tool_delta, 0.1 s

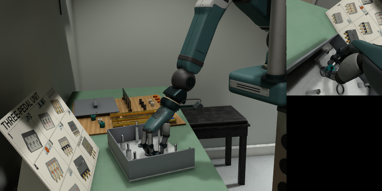R 23 432 911, 0 100 -1, -87 -1 -48, 12, tips 15 32 124, 24 60 125, 5 59 125. Base. Camera 1261, -1 27 96, 100 4 0

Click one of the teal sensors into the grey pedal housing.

R500501511497501501488t503528489i497483493m500486493
